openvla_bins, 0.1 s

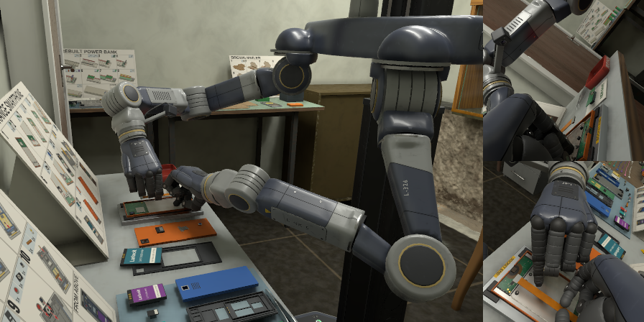R -194 85 885, 7 91 40, 44 34 -83, 0, tips 18 37 107, 19 54 108, 6 44 68, -10 41 60, -22 40 54. L -144 94 880, -58 63 51, 41 77 -49, 0, tips 21 -44 80, 17 -48 124, 6 -44 75, -10 -40 66, -22 -39 60. Base. Camera 380, 3 -95 -30

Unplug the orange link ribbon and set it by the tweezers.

122 125 132 124 128 127 0 128 128 128 128 128 128 128 128 128 128 128 128 128 128 128 128 128 128 128 128 128 0 128 128 128 128 128 128 128 128 128 128 128 128 128 128 128 128 128 128
